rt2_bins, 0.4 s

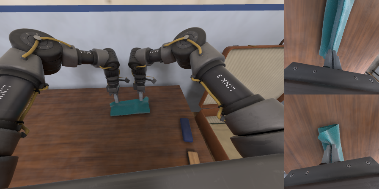R 533 -40 220, -29 0 -96, -96 0 29, 4. L 532 122 219, -30 0 -96, -96 1 30, 3. Base. Head -6 49. Camera 128 -7 725, 66 -7 -75, -10 -100 0

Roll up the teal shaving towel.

0 147 128 111 129 130 128 255 147 128 111 128 130 128 255 128 128 128 128 128
